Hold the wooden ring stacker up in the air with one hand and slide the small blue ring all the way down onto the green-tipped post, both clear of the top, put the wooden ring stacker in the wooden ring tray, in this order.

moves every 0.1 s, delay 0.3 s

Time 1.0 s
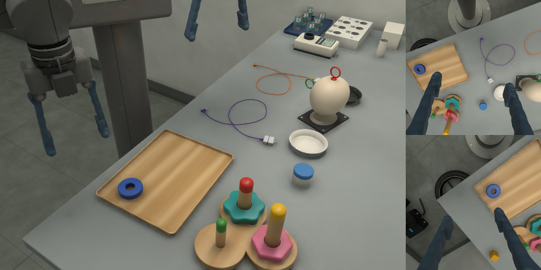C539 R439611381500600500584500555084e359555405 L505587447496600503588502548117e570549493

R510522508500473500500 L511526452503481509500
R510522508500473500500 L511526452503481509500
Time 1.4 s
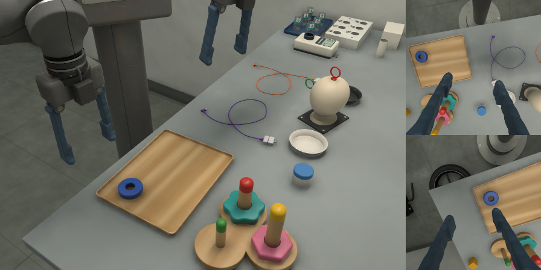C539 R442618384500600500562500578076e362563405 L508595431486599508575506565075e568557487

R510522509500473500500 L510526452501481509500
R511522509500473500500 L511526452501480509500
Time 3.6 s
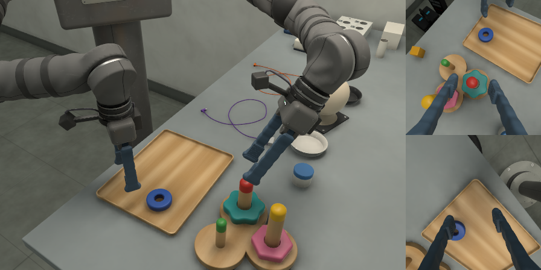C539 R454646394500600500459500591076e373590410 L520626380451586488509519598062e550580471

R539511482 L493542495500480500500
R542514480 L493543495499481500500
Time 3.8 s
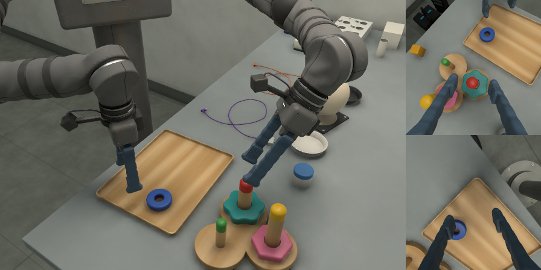C539 R457646393500600500459500591076e376591410 L519629379452586486504519598062e551582472

R536520484500500499500 L494536496499486500500e494530512
R525526488 L496526497
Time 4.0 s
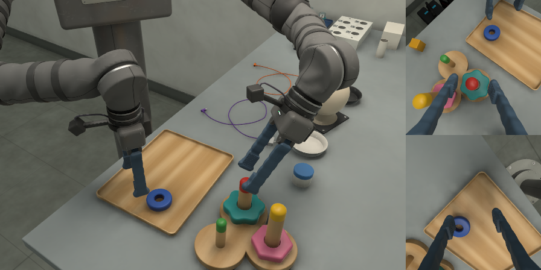C539 R461647391499600500459500591076e379591410 L518634379453587482497518598062e551584473

R514526494 L497516498
R506522497
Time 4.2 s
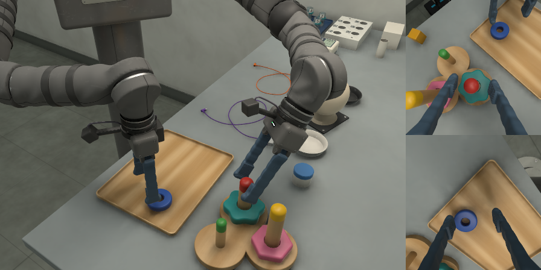C539 R467649388499600501459499591076e386591411 L517640378455587478487518597062e550590475

hold
R501507500
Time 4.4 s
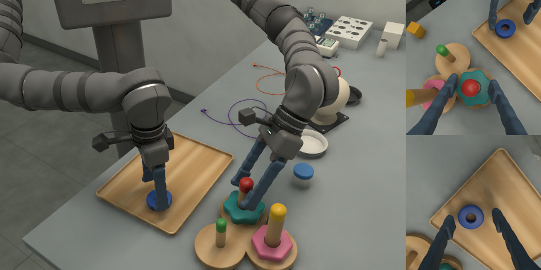C539 R471653386500600501459499591076e392593413 L517644378456586475483519597062e549594477

hold
R500501500499500500460 L500500500500500500460
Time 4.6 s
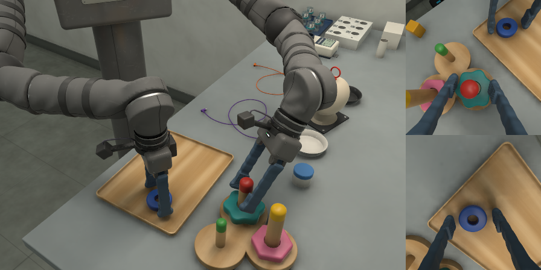C539 R472657386500600501459499591076e394595414 L517646377456586475482519597062e549595477

R500501500500500500460 L500500500500500500460
R500501500500500500460 L500500500500500500460
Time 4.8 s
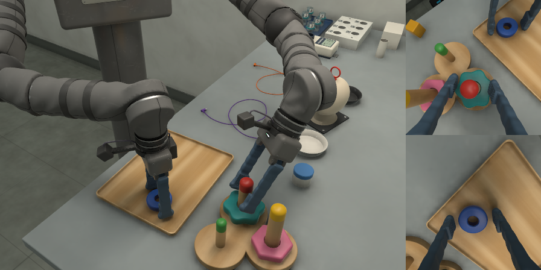C539 R472658386500600500459500591076e394595414 L517646377456586475482519597062e549595477

L500500500500500500460
R500500500500500500460 L500500500500500500470
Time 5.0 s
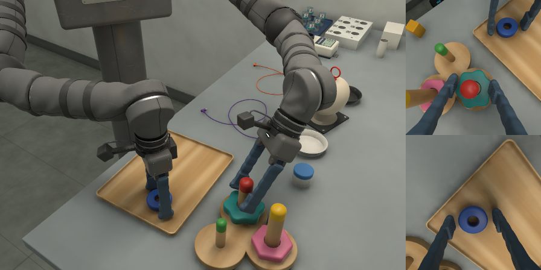C539 R472658386500600500459500591076e393596414 L517646377456586475482519597053e549595477

R500500500500500500460
R500500500500500500490
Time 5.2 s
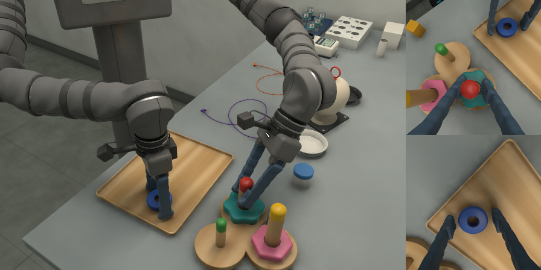C539 R472658386500600500459500591067e393596414 L516646378456586475482518597029e549595477

R500500500500500500490
R500500500500500500490
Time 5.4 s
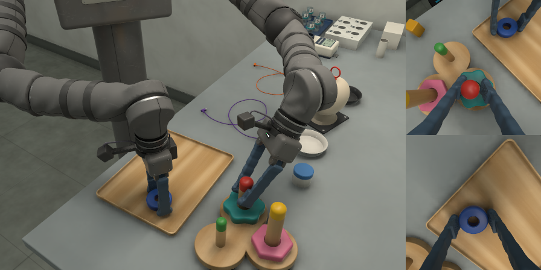C539 R472658386500600500459500591056e393596414 L516646378456587476482517597028e549595477

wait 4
R500494500 L500495499
R500487500 L500489500499500500500
R500474500 L498477501
R500461501 L495465504500501500500
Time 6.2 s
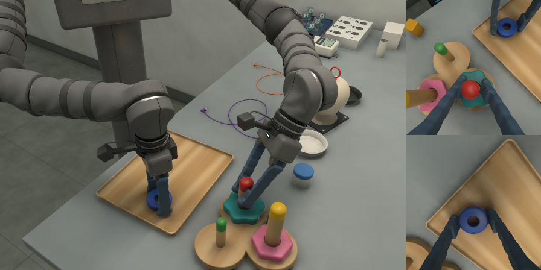C539 R472658386500600500459500591056e393596414 L516646378456587476482517597028e549595476

R498448502 L487457513500501500500
R496439505e495467486 L477457523
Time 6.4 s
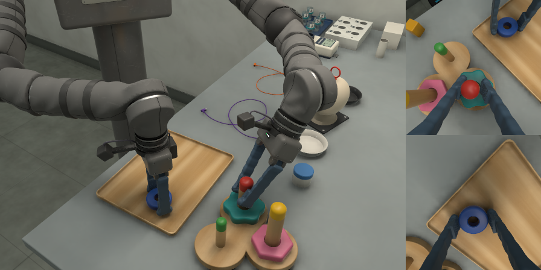C539 R472657386500600500459500591056e393595414 L516646377456587476482518597028e549595476

R492435509 L464466536500500501500
R488435514 L455477545e513513524
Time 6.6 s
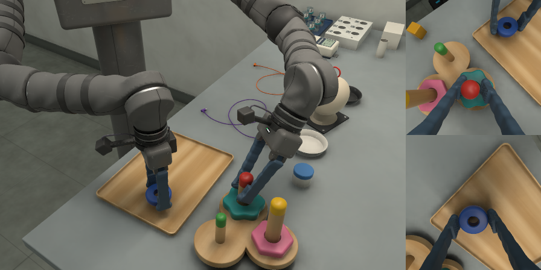C539 R472652386500600500459500591056e393593413 L516641378456587477482517597028e550593476

R484437520 L449486550500500501500
R479441526 L447491553
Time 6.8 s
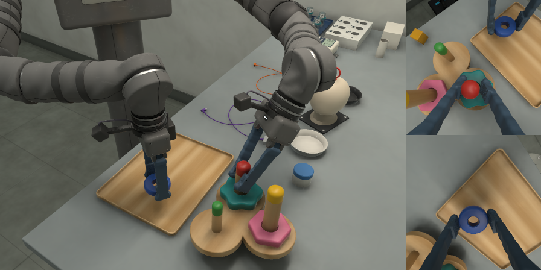C539 R472643386501600500459501591056e392588411 L513635380456587477482517597028e552591477

R476449530 L445492554
R475458532 L445493554500500501500
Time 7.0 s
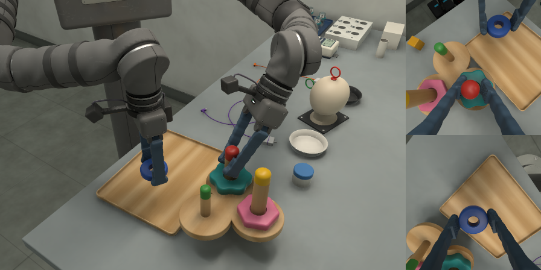C539 R470633388501600499459501591056e390582408 L507630387456587477482517597028e554592481

R478470527 L445493553e499517513
R483480520 L447493551e496517510
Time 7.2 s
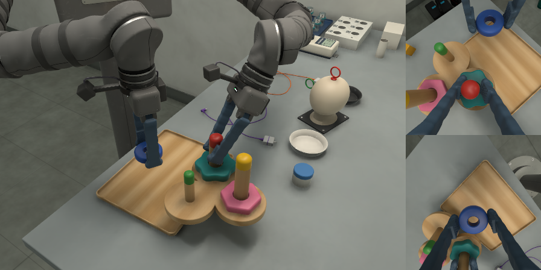C539 R468624391501600499459501591056e387576406 L499629394456587477482517597028e556595485

R490489512 L453494546
L460494539
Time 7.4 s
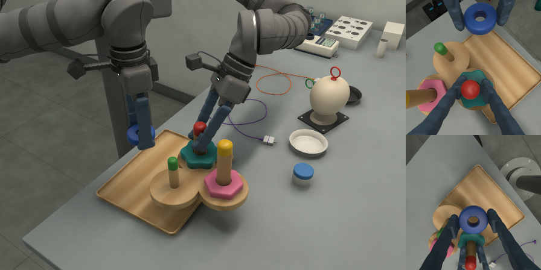C539 R464617396501600499459501591056e382570405 L491628403456587477481517597028e557597488

R498498503 L470496530500500500500
L479496521
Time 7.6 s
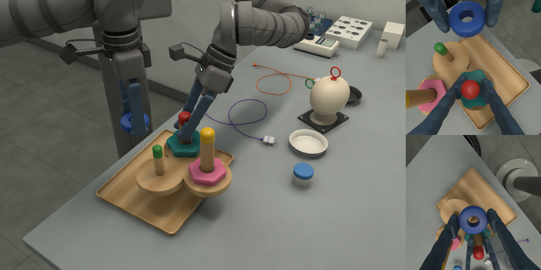C539 R461612400501600499459501591056e379565404 L481627412456587477481516597028e556601490

L488497512
L494498506
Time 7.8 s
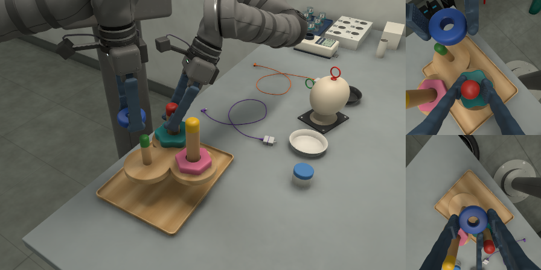C539 R460612401500600500459500591056e378565404 L476627417456587477481516597028e555602490

hold
hold
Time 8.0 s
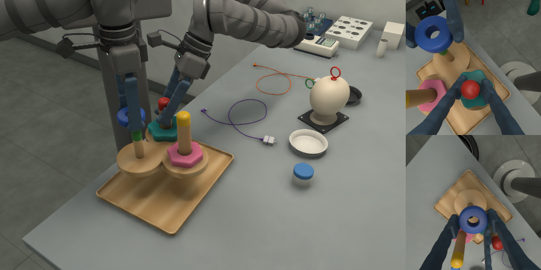C539 R460611401500600500459500591056e378564404 L472626421456587477481516597028e555602490

L500499500498500500500
hold
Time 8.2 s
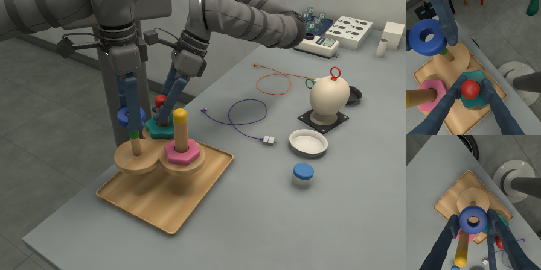C539 R460611402500600500459500591056e378564404 L471626422456587478481515597028e555602490

hold
R499505501 L500498500
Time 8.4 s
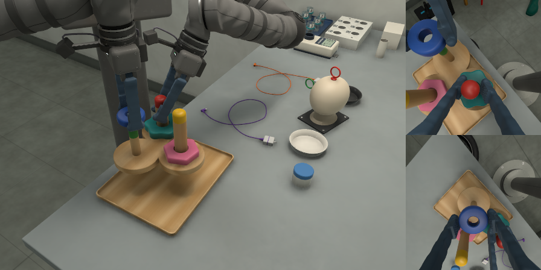C539 R460611401500600500459500591056e378564404 L470626423456587478481515597028e555603490

R499511501
R499516501e499516502
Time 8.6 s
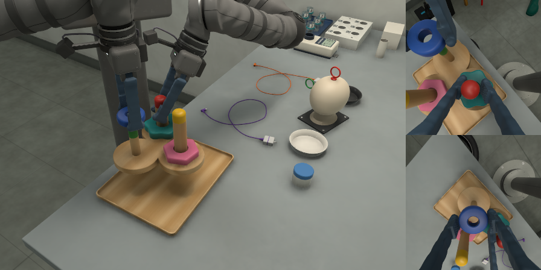C539 R460611401500600500459500591056e378564404 L470626423456587477481516597028e555603490

R499519501
R499520501
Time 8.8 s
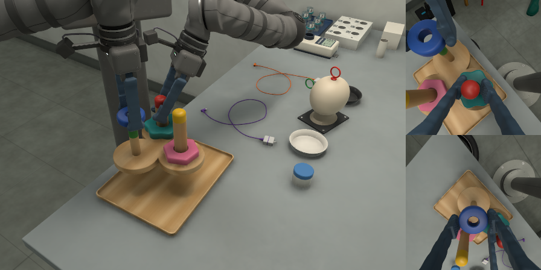C539 R460612401500600500459500591056e378565404 L470626423456587477481516597028e555603490

R500523501
R500529500
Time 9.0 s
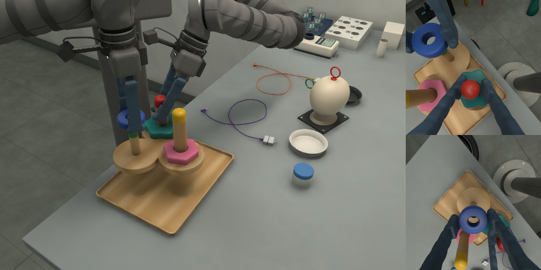C539 R459614402500600500459500591056e378566404 L470626423456587477481516597028e555603490

R500536500
R500539500
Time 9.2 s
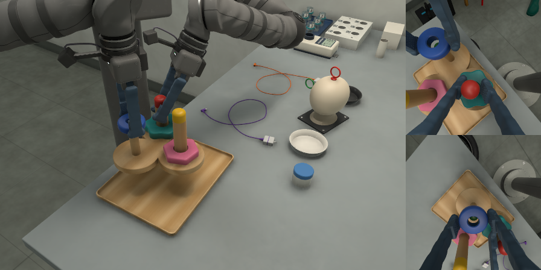C539 R459617402500600500459500591056e378569404 L470626423456587477481516597028e555603490

R500538501e499532508
R500530500
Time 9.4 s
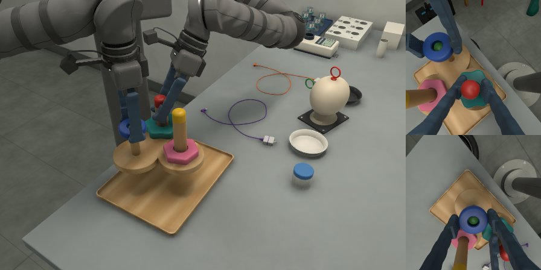C539 R459621402500600500459500591056e378572405 L470626423456587477481516597028e555603490

R500521500
R500511500
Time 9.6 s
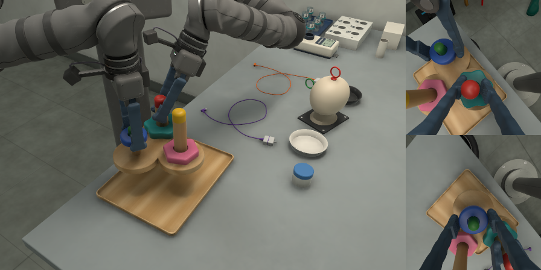C539 R459627402500600500459500591056e377577406 L470626423456587477481516597028e555603490

hold
R500502501
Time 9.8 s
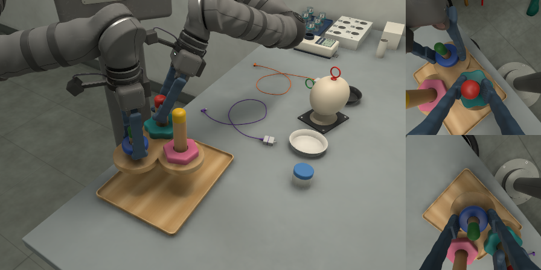C539 R459632402500600501459499591056e377581407 L470626423456587477481516597028e555603490

hold
hold
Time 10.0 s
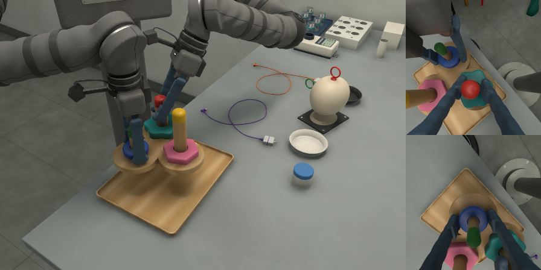C539 R459634402500600500459500591056e377583408 L470626423456587477481516597028e555603490

R500500500
R500500500500500500513
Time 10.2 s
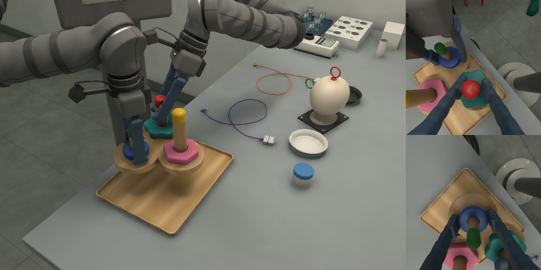C539 R459635402500600500459500591056e377584408 L470626423456587477481516597028e555603490

hold
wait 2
R500499500
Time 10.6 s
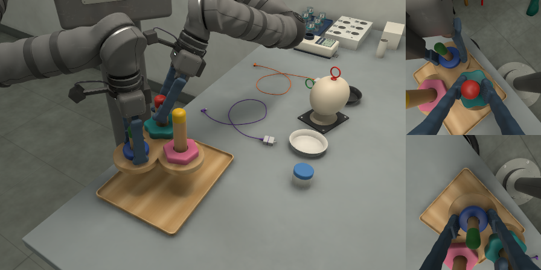C539 R459635402500600500459500591056e377584408 L470626423456587477481516597028e555603490

R500493500
R500485500
